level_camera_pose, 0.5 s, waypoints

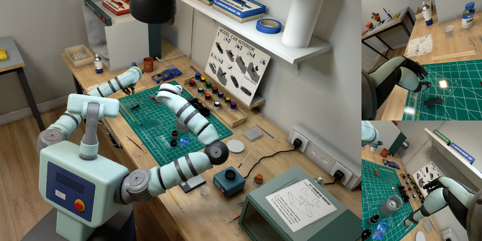R 10 805 1066, 10 94 32, 34 -34 88, 61, tips 13 -11 103, 13 89 104, 5 37 62. L -260 1023 1407, 25 95 20, 91 -16 -39, 14, tips 13 -26 105, 21 -53 105, 5 -52 105. Base. Camera 1889, 2 66 75, 100 -3 0
R503701517510594532534466588061t500500500i500500500m500500500 L435756602525595520591484461014t500500500i500500500m500500500 B500500500

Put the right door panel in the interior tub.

R504701516509594533535466588061 L436755601525595520591485461014 B512475516
